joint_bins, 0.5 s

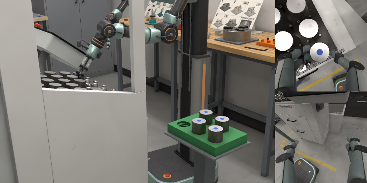R joints -48 64 112 135 -10 3, 371 -327 92, 65 50 -57, 53 -84 -12, 126, tips 0 -75 146, 12 74 147, -12 74 147. L joints 23 -2 82 5 -71 67, 668 199 118, 56 -11 -82, -35 -93 -11, 49, tips 0 32 145, 12 -35 147, -12 -34 147. Torso joints 893. Base. Camera 1169 1774 620, -42 -84 -35, -89 46 -3

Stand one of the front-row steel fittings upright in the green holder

128 128 128 128 128 128 255 128 128 128 128 128 128 128 128 128 134 126 148 113 93 162 92 128 123 129 128 128 128 128 129 128 128 128 128 128
